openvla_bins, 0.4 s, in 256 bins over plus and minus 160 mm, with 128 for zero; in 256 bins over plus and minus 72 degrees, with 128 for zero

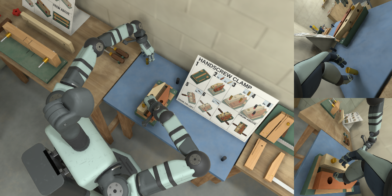R 10 44 1342, 1 31 95, -44 -85 28, 30, tips 13 18 104, 20 60 105, 6 61 105, -8 34 55. L 0 -228 1531, 1 40 91, -69 -66 30, 32, tips 13 -17 104, 20 -62 105, 5 -62 105, -8 -34 56. Base. Camera 2215, 0 -41 -91

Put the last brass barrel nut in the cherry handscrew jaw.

185 168 94 144 142 143 95 128 128 128 128 128 128 128 128 128 128 128 128 129 131 134 128 128 128 76 128 125 129 128 131 128 128 132 128 129 128 128 128 128 128
